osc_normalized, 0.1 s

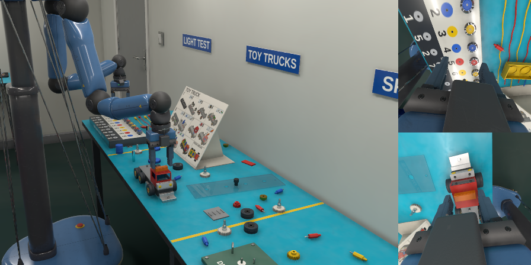R 278 -593 118, 0 0 -100, -100 2 0, 53. L 360 216 144, 0 0 -100, 94 -35 0, 65. Base. Camera -191 -1847 668, 42 85 -31, 90 -44 1

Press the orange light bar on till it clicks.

[0.000, 0.002, 0.001, 0.000, 0.000, 0.000, 0.70, 0.000, 0.000, 0.000, 0.000, 0.000, 0.000, -0.38, 0.000, 0.000, 0.000]
